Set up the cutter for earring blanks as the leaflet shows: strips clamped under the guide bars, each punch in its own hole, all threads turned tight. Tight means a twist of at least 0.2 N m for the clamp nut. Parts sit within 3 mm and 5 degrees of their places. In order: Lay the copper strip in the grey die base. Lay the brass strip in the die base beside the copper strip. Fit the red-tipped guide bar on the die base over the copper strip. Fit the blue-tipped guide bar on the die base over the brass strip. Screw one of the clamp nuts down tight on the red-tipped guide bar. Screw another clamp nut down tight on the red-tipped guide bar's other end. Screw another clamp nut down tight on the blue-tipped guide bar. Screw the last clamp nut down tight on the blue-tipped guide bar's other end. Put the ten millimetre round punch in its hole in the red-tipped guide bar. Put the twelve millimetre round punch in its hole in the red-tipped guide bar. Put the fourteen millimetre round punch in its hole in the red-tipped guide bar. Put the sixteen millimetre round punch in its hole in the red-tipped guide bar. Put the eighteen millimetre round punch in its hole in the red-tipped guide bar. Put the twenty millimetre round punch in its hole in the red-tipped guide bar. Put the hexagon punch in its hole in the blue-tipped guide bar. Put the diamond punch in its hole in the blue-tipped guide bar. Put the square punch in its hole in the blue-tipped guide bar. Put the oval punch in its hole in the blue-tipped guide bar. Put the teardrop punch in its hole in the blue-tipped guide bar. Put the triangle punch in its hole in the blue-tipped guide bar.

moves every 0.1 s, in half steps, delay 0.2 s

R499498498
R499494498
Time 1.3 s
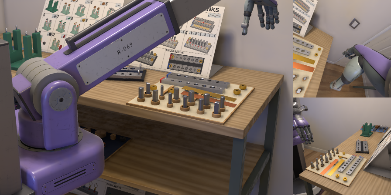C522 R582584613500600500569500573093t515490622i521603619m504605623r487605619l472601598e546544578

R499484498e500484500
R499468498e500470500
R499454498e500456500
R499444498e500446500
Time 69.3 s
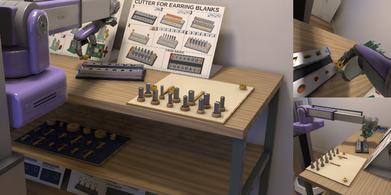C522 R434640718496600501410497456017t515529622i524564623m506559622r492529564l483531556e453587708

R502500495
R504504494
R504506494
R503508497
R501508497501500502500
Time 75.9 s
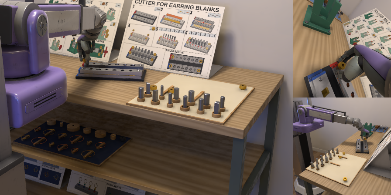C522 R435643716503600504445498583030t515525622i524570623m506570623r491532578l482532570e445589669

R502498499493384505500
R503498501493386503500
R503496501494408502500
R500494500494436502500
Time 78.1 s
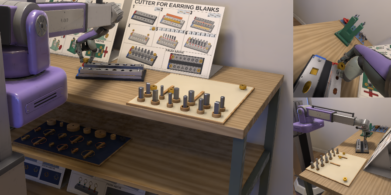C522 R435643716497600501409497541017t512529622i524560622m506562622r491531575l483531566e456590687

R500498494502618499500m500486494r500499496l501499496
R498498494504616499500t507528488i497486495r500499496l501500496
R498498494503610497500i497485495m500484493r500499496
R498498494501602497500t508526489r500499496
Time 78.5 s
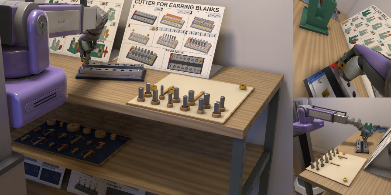C522 R435644716499600502468498595017t512530621i525561623m506564623r492529570l484530560e444590668

R498498494501600497500i496484495m499482492r500500496l500500499
R498498494501602497500
R498498494501608497500
R498498494501614497500t505524489i496481494r500500497
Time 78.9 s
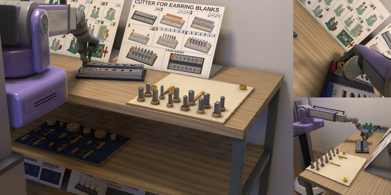C522 R435644716501600502538498593017t514531621i525562623m507565623r492528567l484531557e427589663

R497498497499618498500
R497498497499620498500
R499498496499618498500
R499498496497618499500
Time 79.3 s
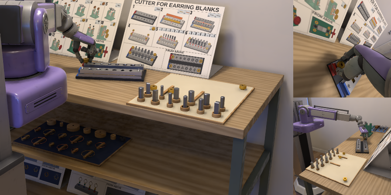C522 R435644716503600501592497538017t517531621i523564623m507564623r492528565l483531557e411590674

R497498497497618499500t501524490i498479494m498485493
R497498497498616501500
R499498496498602501500t498525489
R499496496498578501500
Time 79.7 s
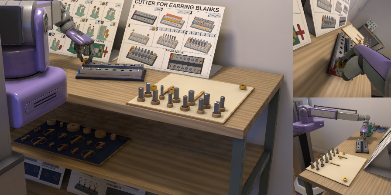C522 R435644716504600499591496459017t519531622i525563623m506562622r492528565l483531557e407591697

R497496497496546501500t500525490i495483495m500490496
R497496497498522501500t501524490i495487496
Rt501523491m501491496
Rt500521492i496487496m501491496
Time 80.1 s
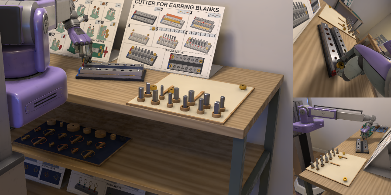C522 R435644716503600497562496422016t516530622i526561623m505561622r492528565l483531557e413591711

Rt500522491i496484495
Rt500518493i497487496m500492496
Rt500507498i499495499m500497499r500500499l500501500
R499498496498496501500t500499500i500499500m499500500r500500501l499500500
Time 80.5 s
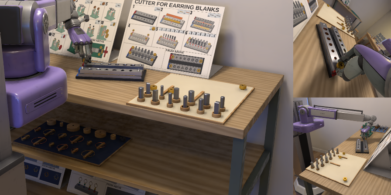C522 R435644716503600497561496421017t516530622i524563623m506562622r492528565l483531557e414591712

R499498496498484501500i499500500r499500500l500500501
R500498496501466502500t499499500i499500500m500501500r500500499l501500500
R499498496501434502500t499499500r500500499l501500500
R499498498500406500500t499498500i500501500m500503500
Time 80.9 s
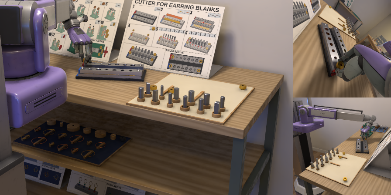C522 R435644716503600497567496426021t517528622i525565623m506563622r492528566l483531557e413591712

R499496498500388500500t499495500i500506500m500507500r500500503l500499504
R501496497502382499500t499497500i500506499m500507500r500500505l500499506
R500496496502380499500i499504499m500504500r500502508l499500507
R500498496502380499500i499501499r500502506l500501505
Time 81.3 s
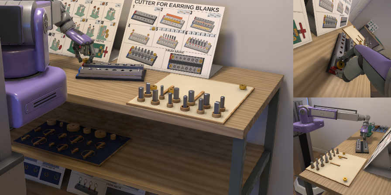C522 R435644716503600498598497480029t516525622i525569624m506568623r492528567l483530558e407591697

R500498496502382499500t500501500i500499500m500499500r499502505l499502508
R502496495502384499500r499501504l500502507
R503496497503386501500i500499500l500501502
R503496497503392501500r500501502l500501502
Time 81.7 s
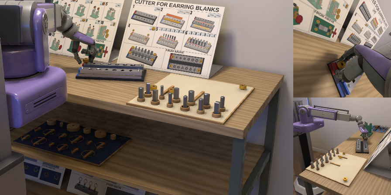C522 R435644716503600500581498558031t515525622i524571623m506570623r491530575l482531567e411590674

R503496497503396501500l500501502
R504496499503398501500
R504496499503396503500
R504496500503390503500l500500501
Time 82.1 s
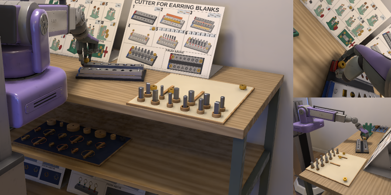C522 R435644716501600501520499598030t515525622i524570623m506570623r491532578l482532569e426590663

R504496500503384503500
R503496501503382503500
R502496499501380504500
R504496499499380503500
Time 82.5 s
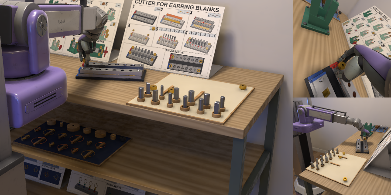C522 R435644716499600502447498585030t515525622i524570623m506570623r491532579l482532570e444590668

R504496500499382503500
R504498500499382503500
R502498499499392503500
R500496500498418501500
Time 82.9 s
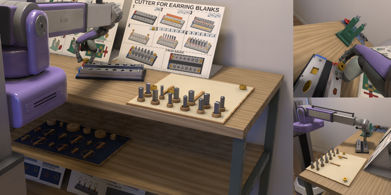C522 R435644716497600501402497520030t515525622i524570623m506570623r491532579l482532570e456590687

R500496500498450501500
R502496499498476501500t499500500
hold
R501498497
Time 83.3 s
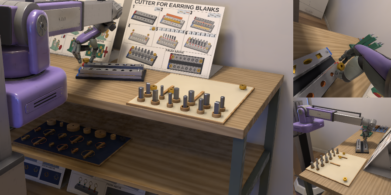C522 R435644716497600499405497470030t516525622i524570623m506570623r491532579l482532570e455591704

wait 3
Rt500503500i500499500m500498500
R501496497502502499500t500506500i500495500m500494500
Rt500502500i500492500m500491500
R501498497500504500500t500499500i500493500m500496500
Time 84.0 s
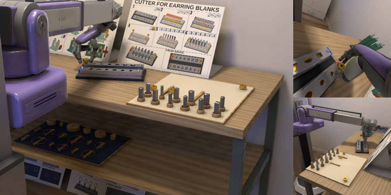C522 R435644716497600498405496469028t515526622i524570623m506569623r491532579l482532570e455591705

R499498498500516500500m500496500
R501498497500534500500t501507498m500498499
R500498496500566500500t502519494i499493498m500492497r500499496l501499498
R500498496500596500500t503529489i498488496m500488494l501499496
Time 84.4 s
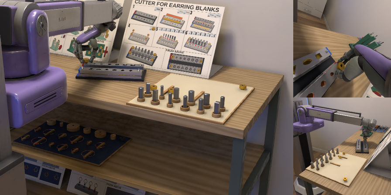C522 R435644716497600499403497477022t515525622i524562623m506562623r491532579l482532570e456591704

R500496496503612501500t504530488i498486496m499486493r500499496l502499496
R500496494503616501500t505529488m499485493r500499496l502500496
R500496494502618499500t506529488r500499496l502500496
R500498494502618499500i497487496r500499496l501499496
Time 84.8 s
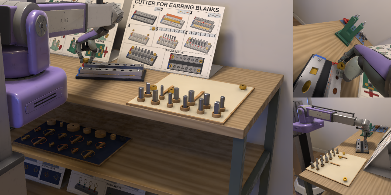C522 R435644717497600500409497541017t513529622i524561622m506562622r491531575l483531566e456590688

R500498494502616499500r500499496l501499496
R500498494502616499500r500499496l500499496
R498498494502610499500
R498498494501602497500t506526489i497484495m499482492r500499496l500500498
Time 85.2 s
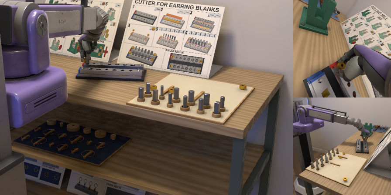C522 R435644716498600502468498595017t513530621i524562623m506563623r492529571l484530561e445590668

R498498494501598497500
R498498494501600497500r500500496l500501499
R498498494501604497500
R499496496501610497500
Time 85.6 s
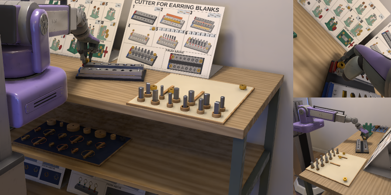C522 R435644716500600503538497593017t515531621i524563623m504563623r492528567l483530558e427590663

R499496496499616498500t503524490i497481494m501483492r500500497
R499496496499618498500
R499498496497618499500
R497498497497618499500
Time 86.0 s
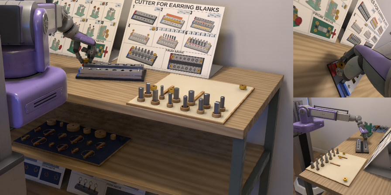C522 R436644716502600503592497540017t517531621i524564623m505562623r492529565l483531557e412590673

R499496496497618499500
R499496498496616500500
R499496498496606501500t500525489m500485493l501500500
R499496498496580501500
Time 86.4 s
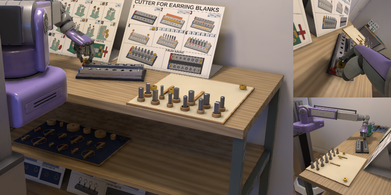C522 R435644716504600501592497461017t518530622i524563623m505562622r492529565l483531557e407591695

R499496496498548501500
R499496496498522501500
hold
hold
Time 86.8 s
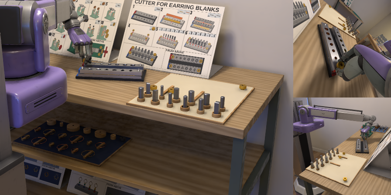C522 R435644716503600498562497422017t517530622i524563623m506562622r492529564l483531556e413591711

Rt500523491i497486496m499488494
R499496496500494500500t500510497i499494499m500495498r500500499
R499496496500482500500t500499500i500501500m500501500r500500501
R499496496500464500500r499500500
R500498496500432500500t499499500r500500499
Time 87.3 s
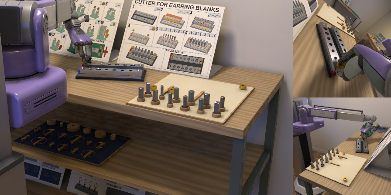C522 R435644716503600497562496421018t517530622i524563623m506562623r492529564l483531556e414591712

R501498497500402500500i500500499m500501500r500500499
R501498497500386500500t499498500i500502500m500502500
R499496498502380499500t499496500i500507500m500507500r500500502l500500502
R499496498502380499500t499497500i499508499m500507500r499501505l499500508
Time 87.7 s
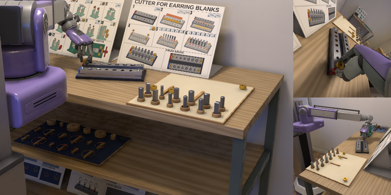C522 R435644716503600498588497453022t517528622i525565623m506563623r492528565l483531556e408591702

R501496497502378499500i499503499m500505500r499501506l499500506
R503498497502378499500t499500500i499499500m500501500l500501509
R502498495504380499500r500501503l500501506
R500496496504386499500r500501503l500501505
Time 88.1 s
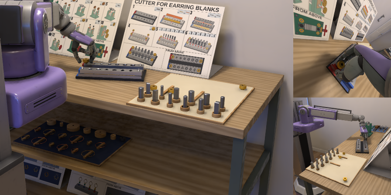C522 R435644716502600500595498532032t516525622i524572623m506571623r492529570l482531562e409590679

R501496497504394499500r500501503l500502504
R504496499502398499500r500501503l500501502
R506496498503398501500r500501503l500501502
R506494498503396501500
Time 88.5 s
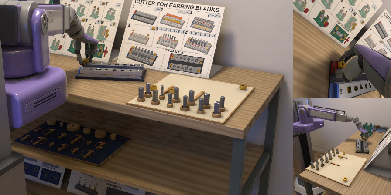C522 R435644716501600502545498590030t515525622i524570623m506570623r491531575l482532567e423590664

R506494498504390500500l501500502
R504496500504384500500
R503496501503382503500
R503496501501382502500l500500501
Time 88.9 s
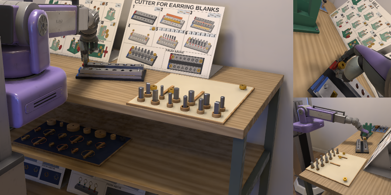C522 R435644716500600502474498597030t515525622i524570623m506570623r491532578l482532569e440590665

R504498500501382502500
R504498499501382502500
R504498499500384500500
R504498500500392500500
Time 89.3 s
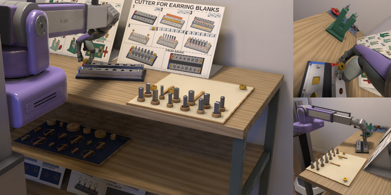C522 R435644716498600502412497547030t515525622i524570623m506570623r491532578l482532570e454590682

R503498501498420501500
R502498499498448501500
R501498497
R501498497500492500500
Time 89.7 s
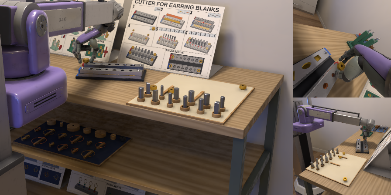C522 R435644716497600500402497479030t515525622i524570623m506570623r491532578l482532570e456591702

hold
hold
Rt500503500i500495500m500497500
R502498499500502500500t500506500i500492500m500494500
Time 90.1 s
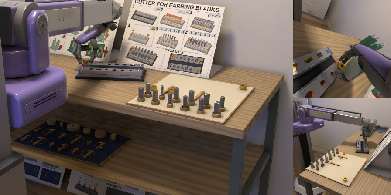C522 R435644716497600499405497469030t515525622i524570623m506570623r491532578l482532570e455591705

Ri500492499m500495500
R501498497500504500500t499500500i500494499m500495500
R499498496500516500500i500499500m500495500
R499500498500534500500t500507498i500498500m500498499
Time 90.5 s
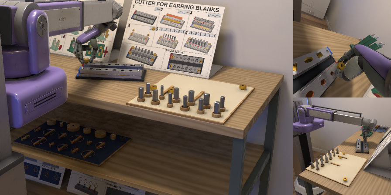C522 R436644716497600499405497470021t516527623i524563623m506565623r491532578l482532570e456591705

R501500497502566499500t502520493i499493498m500494497r500499496l501500498
R501500497502594499500t504530488i498487496m499490494l502499496
R500498496503612501500t505531487i497485496m499487494r500499496
R500498496503616501500t506529488r500499496l502499496
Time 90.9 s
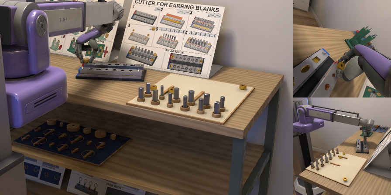C522 R435644717497600500400497503018t514529621i524562623m506563622r492531577l482532569e457591698

R500498496503616501500r500499496l501499496
R499498496502618499500t507529488r500499496l501499496
R499498496502620499500r500499496l501499496
R500498496502616499500r500499496l501500497
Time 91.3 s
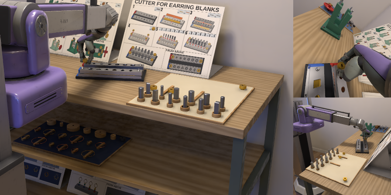C522 R435644716498600502432497574017t513530621i523562623m505563622r492530573l483530564e452590676

R500498496502608499500t508528487r500499496
R498498494501604497500i498485495r500499496l500501498
R498498494501600497500
R499498496501600497500t506526489i497482495m500486494r500500496l500501498
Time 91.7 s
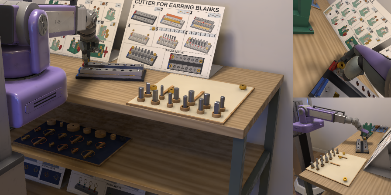C522 R435644716499600502504498600017t514531621i524563623m505563622r492529569l484530560e436590664

R497498499501604497500
R497498499501612497500
R499498498501614497500r500500497
R499498498499616496500
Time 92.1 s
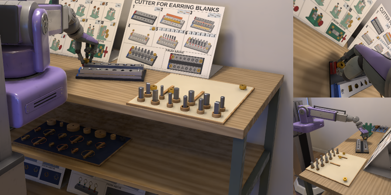C522 R435644716501600502569498573017t515531621i524563623m506564622r492529565l483531557e419590666

R499498498497618499500
R499498498497618499500
R499498496497618499500
R499498496497618499500
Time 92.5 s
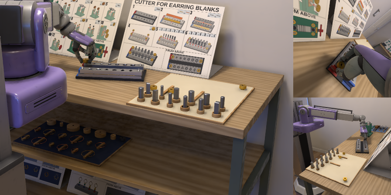C522 R436644716503600501600497501017t516531622i524563623m506563622r492528564l483531557e408590684

R499498498498606501500
R499498498498580501500t502527488i497483495m500489495
R499498498496548501500
R499498498498522501500
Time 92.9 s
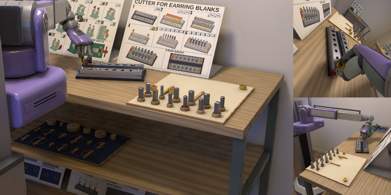C522 R435644716503600499572497431017t517530622i524563623m506562622r492528564l483531557e410591706

R499498496
Rt507526489i497485495
hold
Rt506522491i497487496m500491496
Rt502510498i499495499m500496499r500500499
R499498498498496501500t499500500i499500500m499500500r500500501
R501498497498486501500t500499500i499500500m499500500r499500500
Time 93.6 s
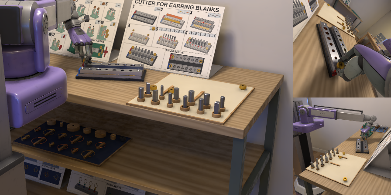C522 R435644716502600498561497421018t514530622i525563623m507563622r492528564l483531557e414591712

R499498496500470500500i500501500m500501499r500500499
R499498496502438499500t499499499r500500499
R499498498500406500500t499498500i500502500m500502500
R501498497500386500500t500495500i500507500m500506501r500500502l500500502
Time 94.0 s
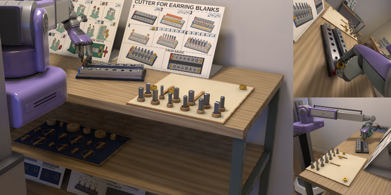C522 R435644716502600498572497430022t514528622i525565623m506564622r492528565l483531557e412591710

R501496497502380499500t501496500i499508499m500507500r499501505l500500506
R500496496502380499500t501498500i499504499m500506500r499501505l500499507
R500498496501380497500t501500500i499500499r499503506l499501506
R500498496501380497500t501501500i500498500m500500501r500502505l500501504
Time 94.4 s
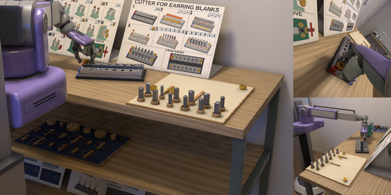C522 R435644717502600500600498498032t514524622i524572623m506571622r492529569l483531560e407591692

R500496496504380499500m500498500r500502504
R501496497504384500500l500501502
R503498497503392501500m501499500r500500503l500501506
R503498497502396499500r500500503
